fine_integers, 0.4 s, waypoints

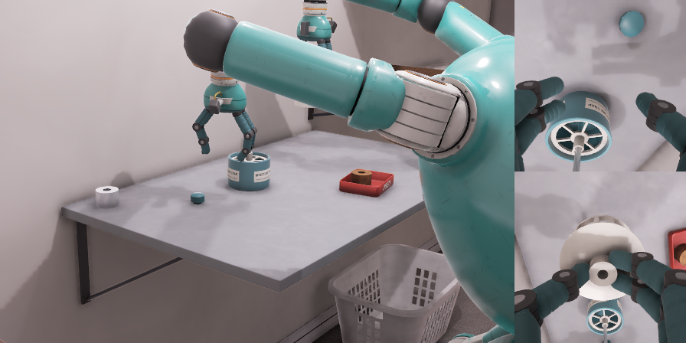R 593 -216 954, 1 0 -100, -100 1 -1, 15, tips 0 -16 145, 12 15 146, -12 16 146. L 581 118 838, 8 -8 -99, 93 37 5, 64, tips 0 41 145, 12 -40 146, -12 -40 146. Base. Camera -360 1195 1206, 60 -75 -28, -78 -62 2
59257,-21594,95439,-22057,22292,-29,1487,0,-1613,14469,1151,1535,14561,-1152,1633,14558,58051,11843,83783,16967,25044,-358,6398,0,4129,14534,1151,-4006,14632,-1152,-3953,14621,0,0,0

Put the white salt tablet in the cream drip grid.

59238,-21581,95412,-22061,22295,-32,39,0,-295,13954,1152,612,14258,-1152,565,14176,64917,21179,82562,10943,27855,-267,6457,0,4063,14527,1152,-4129,14634,-1151,-4069,14622,-1,5,1
